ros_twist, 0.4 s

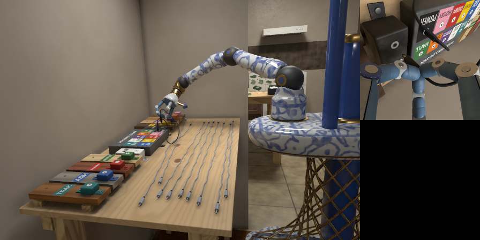R 687 -114 107, 38 66 -65, 33 56 76, 2, tips 0 -8 131, 9 2 134, -8 2 134. Base. Camera 244 1155 395, 25 -94 -23, -97 -24 -6

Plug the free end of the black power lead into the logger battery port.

twist: {linear: {x: -0.018, y: -0.007, z: -0.031}, angular: {x: 0.04, y: 0.01, z: -0.02}}
gripper: {position: 0.000}
thumb: {thumb_x: 0.000, thumb_y: 0.000, thumb_z: 0.000}
index: {index_x: 0.000, index_y: 0.000, index_z: 0.000}
middle: {middle_x: 0.000, middle_y: 0.000, middle_z: 0.000}
cmd_vel: {linear: {x: 0.000, y: 0.000}, angular: {z: 0.000}}
